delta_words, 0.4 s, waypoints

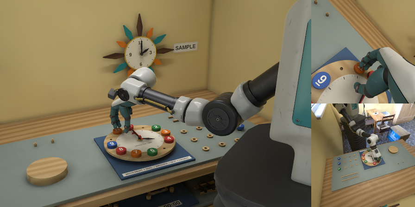R -122 513 1071, 0 100 0, -64 0 76, 40, tips 15 20 124, 24 75 126, 6 75 127, -10 40 66, -21 40 59. Base. Camera 590, 0 37 93, 100 0 0

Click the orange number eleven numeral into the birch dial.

R left 14 up 1 away 16 close 1t499501500i500499500m500498499r500500500l500500500 B500500500
